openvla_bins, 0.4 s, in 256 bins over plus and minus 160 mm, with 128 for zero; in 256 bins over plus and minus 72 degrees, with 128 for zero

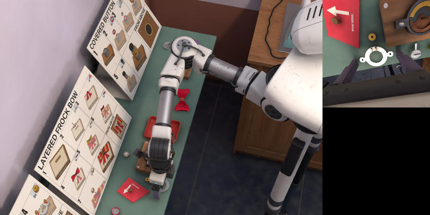R 0 259 1699, 2 58 81, 28 -78 56, 96. Base. Camera 1550, -2 -59 -81

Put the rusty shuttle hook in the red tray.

116 83 120 128 128 128 136 128 128 128
